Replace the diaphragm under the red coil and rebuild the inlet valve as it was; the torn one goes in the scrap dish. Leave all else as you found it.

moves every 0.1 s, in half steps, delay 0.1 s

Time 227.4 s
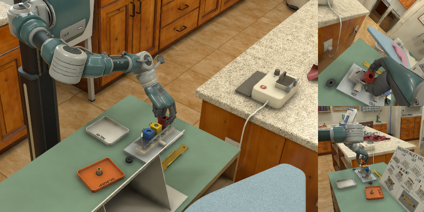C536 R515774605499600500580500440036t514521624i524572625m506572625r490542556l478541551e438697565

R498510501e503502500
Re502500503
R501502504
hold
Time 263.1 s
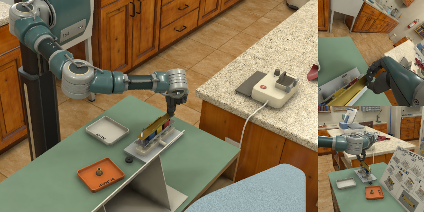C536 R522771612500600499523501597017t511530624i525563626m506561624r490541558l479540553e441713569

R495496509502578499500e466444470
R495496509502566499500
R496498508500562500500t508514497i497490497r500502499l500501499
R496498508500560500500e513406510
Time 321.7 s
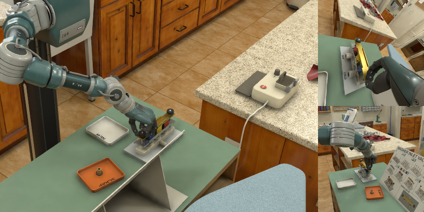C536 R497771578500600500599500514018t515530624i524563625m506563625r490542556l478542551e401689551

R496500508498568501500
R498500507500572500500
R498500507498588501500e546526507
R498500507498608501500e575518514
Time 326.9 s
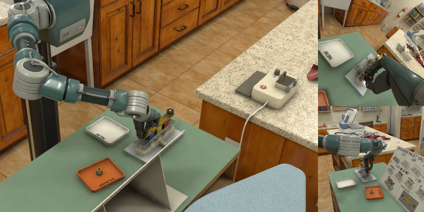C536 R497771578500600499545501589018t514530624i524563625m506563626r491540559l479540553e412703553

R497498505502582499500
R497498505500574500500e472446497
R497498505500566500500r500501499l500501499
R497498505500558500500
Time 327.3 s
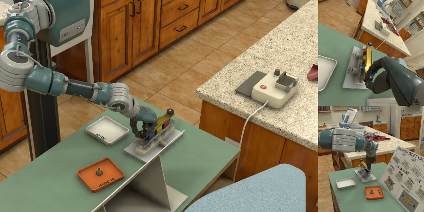C536 R497771578500600500587500550018t515530624i524563625m506563626r490541557l478541552e402695551

R496498508500552500500e504464505
R496498508500550500500i499493498r500501499e492494499
R495498509500556500500e486534496
R496500508498566501500e484566492
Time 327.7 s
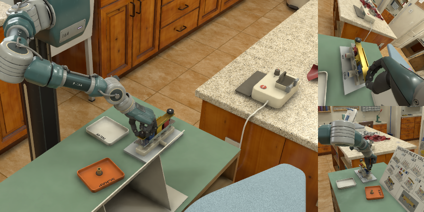C536 R497771578500600500599500514018t515530624i524563625m506563626r490542556l478542551e401688551

R498498507498576501500t504512497m500489496
R498498507498586501500
R498498507497602500500
R499498506497618500500t502508498i499495499m499493497e572566517
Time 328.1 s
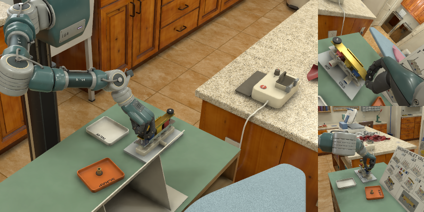C536 R497771578499600500591501458018t516530624i524563625m507563626r490542556l478542551e402698551

R499498506500624500500t500502500i500499500m500499500
R499498506500598500500t499500500i500501500m500501500
R501498507498516501500t499499500i500501500m500502500
R499496506498440501500t500498500i500502500m500502500e451484483
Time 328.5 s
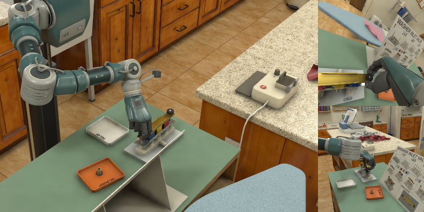C536 R497771579500600501540501408021t515529625i524564625m507565626r490542556l478542551e417709555

R495496504500402500500t500497500i500503500m500502500
R497496505499396498500i500504500m500503500e417472479
R499496506499398498500m500503499
R501496504502402499500m500501499e447468491
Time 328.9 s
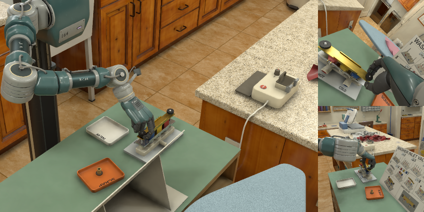C536 R496771579499600499588500453027t515526625i524568625m506568626r490542556l478542551e404705551

R500498503502414499500i500499500
R500498503502426499500m500499500
R498500501502434499500t500499500m500501500r500500503l501498502
R500500500502436499500
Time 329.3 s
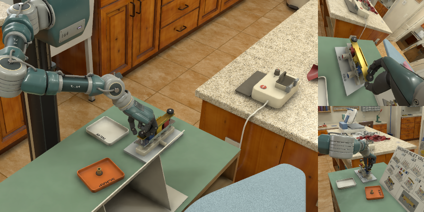C536 R496770579499600499599501511027t515526625i524568625m506569625r490542556l478542551e397700550

R500500500502436499500r500500503l500498502
R501498504500434497500t500502500i499498500m500498500r500498508l500499507e512534503
R500500503499424498500t500505500i499495500m500495500e519556505
R498502501500414500500t500505500m500495500
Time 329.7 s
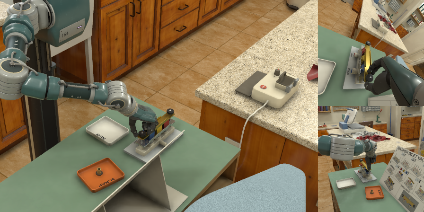C536 R496770578500600500584500555027t515526625i524567625m506569625r490541563l479539557e398702550

R498500504502430499500t500505500i500495500m500495500
R501498504502464499500t500501500i500499500m500499500
R498498504t500507498i500498499m500498499r500500499l500500499
Rt500512496i499496498m500496497r500500497l501500497
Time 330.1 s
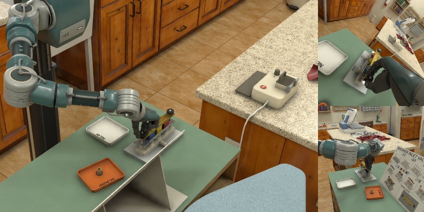C536 R497771578501600501556499583021t516528625i524564626m506565626r490540566l479539560e405709552

Rt500514495i499494498m500494497
R501500504498524501500t499510497i499495499m500494498r500500497
R501498504498562501500t499510497r500500497l501500498
R501498504497582500500t499511497l500500498
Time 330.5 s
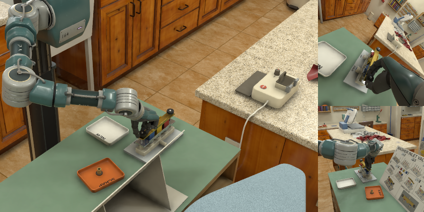C536 R496771578500600500566500575018t516530624i523562625m507565625r490540563l479539557e404709552

R502498503499578498500i500497499r500500497l500500498
R502498503500568500500t501513496i499495498m499493497r500500497l500500498
R501498502502546499500t502512497i499497499m499494498l500501498
Rt502511497i499497499r500501497l500501498
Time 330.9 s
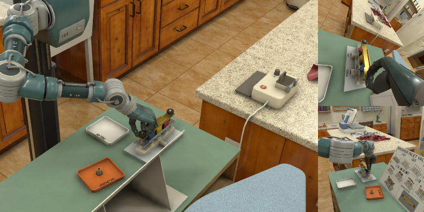C536 R496771579500600500595500532018t515530624i524562625m506565625r490540559l479539554e397704550

Rt502513497m500494498l500501498
Rt501514496i499495499m500493498
Rt501512497i499496499m500494498
Rt500504498i500498499m500498499
Rt500499500i500501500m500501500r500500501l500500501
Rt500499500
R500498503t500498500i500502500m500502500
Ri500502500
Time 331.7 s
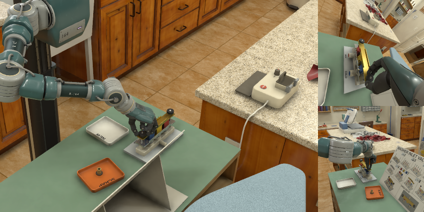C536 R497771579500600500596500528022t516528624i523564625m506567625r491541558l478541553e396704550

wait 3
R498500501500500497500i500501500r500500502l500500502
R497502500501500494500t500501500i500499500m500498500r500499508l501498507e489496499
R497502500501500494500t500504500i500496500m500495500e489496499
Rm500495500e494498499
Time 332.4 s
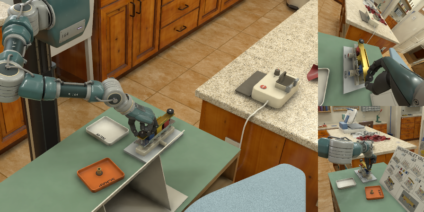C536 R497771578502600500596498528024t515527624i524565625m506567625r491540561l478540555e395704550

Ri500501500m500495500
Rt500509498i499495499m500495498r499501500l500501500
Rt502521493i498489497m499490495r500500497l500500498
R500500503500504500500t502523492i498488496m499489495l501500497
R498500504500524500500t502523492i498487496m499488495r500500497l501500497e494522502
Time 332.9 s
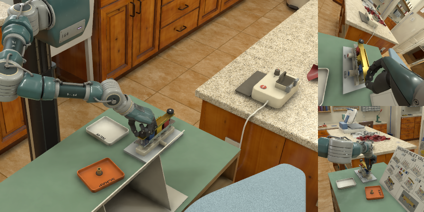C536 R497771578504600501596496528019t515530624i524564625m506564626r490540565l479539559e394703550

R498500504498550501500t503524491m500487495r500500497l501501497
R500500503500564500500t503523492m500488495r500500497
R500500503500568500500t504525491i498486496m500485494r500500497l500500498
R501500502500568500500t505528489i498486495m499484493r500500497l500500498
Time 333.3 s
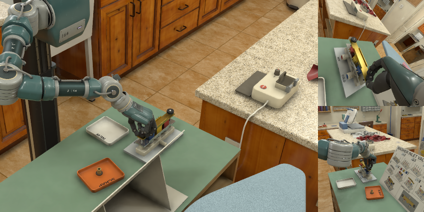C536 R497771579503600500600497499017t514531624i524562625m506565626r490540561l479540555e394707550

R501500502497566500500t508531487i497484494m499482492l500500498
R500498500497544500500t509528489i497487495m499484493r500501498l500501498
R500498500500520500500t511531486i496486494m500483492l500501498
Rt512531486r499501498
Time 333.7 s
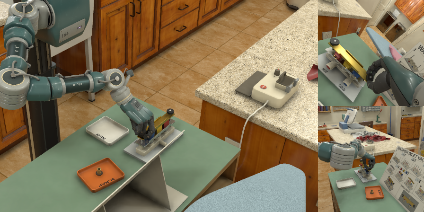C536 R497771579504600498591496458016t510532623i525561625m506564625r491540558l479540553e398712551

Rt513531486r499501499l500501499
R498498501498502501500i497485494
R498500501498524501500
R501500502500548500500t513531486r500502499
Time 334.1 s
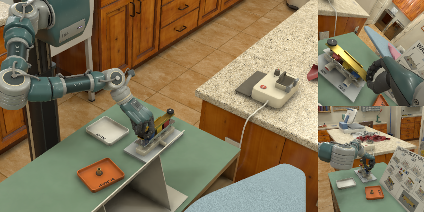C536 R497771579503600498590496456016t511532623i525562625m507564625r490541557l478541551e399712551

R501498502500540500500
R500498503498518501500
hold
R498500501500502500500t515531486m498482491
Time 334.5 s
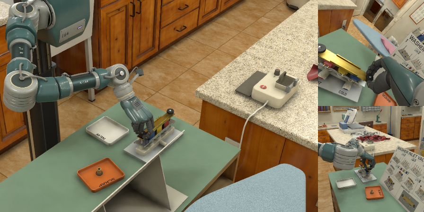C536 R497771579503600497577496437015t510532623i526561625m507564626r490543556l478541551e404714553

R500498503500500500500
hold
Rt517531486i495485494
hold
hold
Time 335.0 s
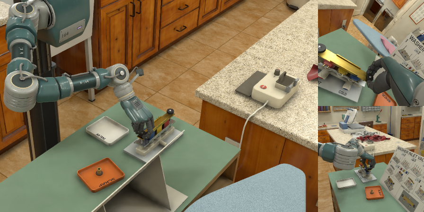C536 R497771579503600497577496437016t511532623i525561625m507564625r490543556l478541551e404714553

R498498501500460500500t516532485i496484494
R498498501500426497500t513525490i497488496m499486494
R498498501500444497500t502509498i500496499m500496499
R500498503500478497500t494500500i501499500m500502501
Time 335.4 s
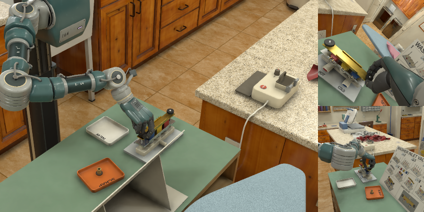C536 R497771578503600498591496459016t519531624i523563625m506562625r490543556l478541551e398712551

Rt492499499i500499499m500503500
Rt494499499i500500499m501504500
Rt496499499i500501499m501503500
Rt498495500i500505500m500506500r500499501l500499501
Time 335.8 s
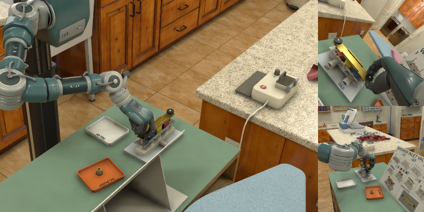C536 R497771578505600499595495468022t514528624i524564625m506566625r490543556l478541551e396712551

Rt501494500i499507500m500504500r500500503l501498503
Rt502496501i499505501m499502500r500499504l500498505
Ri500501500r500498507
Rt501501500
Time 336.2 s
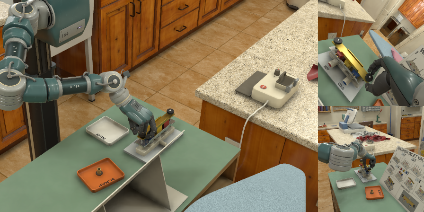C536 R497771578505600499595495468032t513523624i524571625m507570625r490542559l479539554e396712551

Rt501501500i500499500r500499505l501500502
Rr500500502
Rr500500502l501500502
Rl500500502
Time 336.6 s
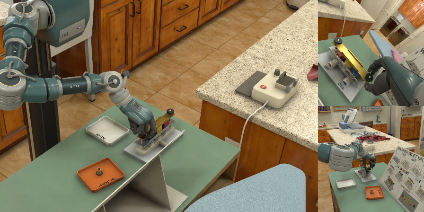C536 R497771578505600499595495468031t515524624i524570625m506570625r490540566l479539558e396712551

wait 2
R500496503
R500482503
R500460503
R500428503e499462496
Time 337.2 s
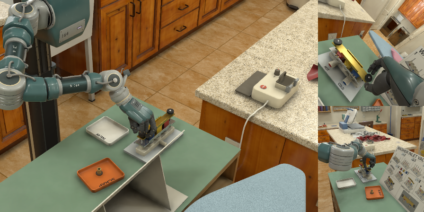C536 R497769578505600499595495468031t515524624i524570625m506570625r490540566l479539559e396711551

R498404504e499452496
R492392509e495448497
R481396518500500503500t500497500i500503500m500503500
R455424536501500504500t500493500i500507500m500507500
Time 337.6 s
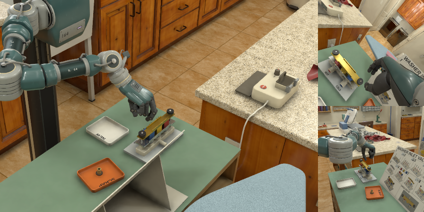C536 R496749579505600499595495468031t515524624i524570625m506570625r490540566l479539559e395703550

R433456553502500506500
R427480556502500506500
R438494547501500504500
R461510531501500504500
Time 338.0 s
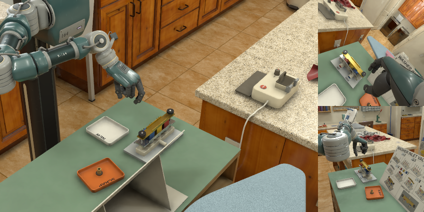C536 R482740589502600499595498468044t515517624i524577625m506577625r490540566l479539559e390698550

R481520518
R495518509
hold
hold
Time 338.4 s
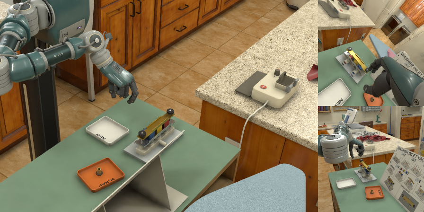C536 R478744591500600500595500468045t515517624i524577625m506577625r490540566l479539559e387699550

R500500503
R500500503
hold
hold
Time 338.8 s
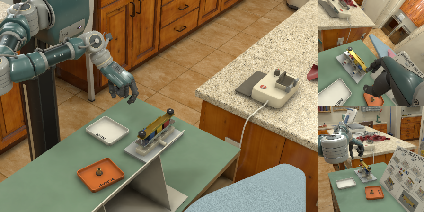C536 R478744591500600500595500468045t515517624i524577625m506577625r490540566l479539559e387699550

hold
hold
hold
hold
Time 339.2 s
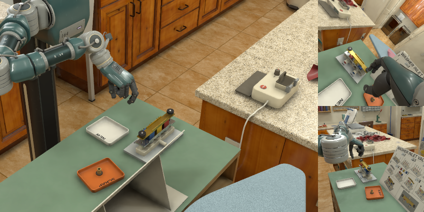C536 R478744591500600500595500468045t515517624i524577625m506577625r490540566l479539559e387699550

done
